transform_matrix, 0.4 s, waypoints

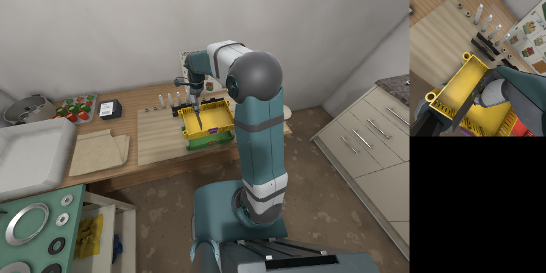R 494 177 228, -65 -11 -76, 75 10 -65, 0, tips 19 52 116, 21 42 64, 5 42 113. Base. Head -4 58. Camera 9 169 766, 53 -3 -84, -6 -100 0
matrix: -0.149 0.749 -0.646 0.494 0.989 0.104 -0.108 0.177 -0.013 -0.655 -0.756 0.228; gripper: 0.000; thumb: 0.019 0.052 0.116; index: 0.021 0.042 0.064; middle: 0.005 0.042 0.113
base: 0.000 0.000 0.000
head: -0.064 1.006

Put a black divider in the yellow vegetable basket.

matrix: -0.143 0.758 -0.636 0.494 0.990 0.106 -0.097 0.176 -0.006 -0.643 -0.766 0.225; thumb: 0.013 0.055 0.114; index: 0.021 0.041 0.064; middle: 0.005 0.041 0.113
